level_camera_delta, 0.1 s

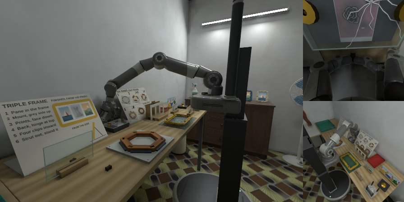R -340 334 1046, -18 98 5, -57 -6 -82, 5, tips 0 -17 158, 30 107 171, 0 11 160, -30 111 168. Base. Camera 361, 0 16 99, 100 0 0

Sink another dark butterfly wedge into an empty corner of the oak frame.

R510471488496506511495t500506497i500502498m500491495r500492505 B500500500
